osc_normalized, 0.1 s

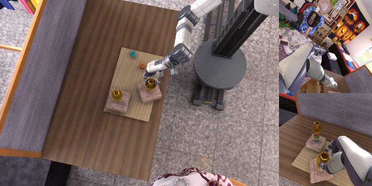R 549 -541 202, 45 0 -89, -1 -100 0, 21, tips 14 22 124, 15 73 125, 6 44 64, -10 42 57, -22 41 51. L 585 19 552, 25 -95 -20, -97 -26 -2, 96, tips 15 12 123, 21 -106 124, 4 -106 125, -13 -107 122, -28 -104 102. Camera 947 -542 1409, -26 -4 -96, -20 98 2

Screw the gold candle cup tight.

[0.000, -0.002, 0.020, -0.008, 0.094, 0.043, 0.45, 0.000, 0.000, 0.000, 0.000, -0.008, 0.000, 0.000, -0.001, 0.010, 0.000, -0.011, 0.010, 0.002, -0.003, 0.009, 0.000, 0.000, 0.000, 0.000, 0.000, 0.000, -1.00, 0.000, 0.000, 0.000, 0.000, 0.000, 0.000, 0.000, 0.000, 0.000, 0.000, 0.000, 0.000, 0.000, 0.000, 0.000]
